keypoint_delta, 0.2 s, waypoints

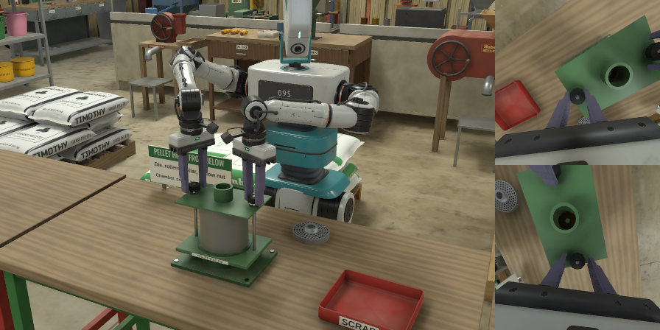R -163 649 1481, 0 100 0, -76 0 -65, 52. L 13 651 1394, 0 100 1, -66 0 75, 34. Base. Camera 879, 0 37 93, 100 1 0

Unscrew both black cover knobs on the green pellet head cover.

R500500500470500474530500526 L500500500507500493494500508 B500500500
